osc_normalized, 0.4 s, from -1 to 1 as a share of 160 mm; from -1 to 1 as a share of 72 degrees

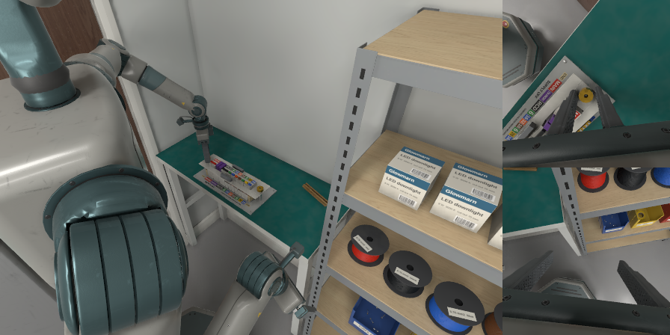R 372 -161 133, 46 12 -88, 3 -99 -12, 128. L 409 562 72, 0 0 -100, 34 94 0, 36. Base. Camera 122 -442 883, 34 67 -66, 87 -49 -5

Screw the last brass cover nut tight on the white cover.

[0.000, 0.000, 0.000, 0.000, 0.000, 0.000, -1.00, 0.002, 0.000, 0.003, -0.002, 0.002, 0.628, 0.44, 0.000, 0.000, 0.000]
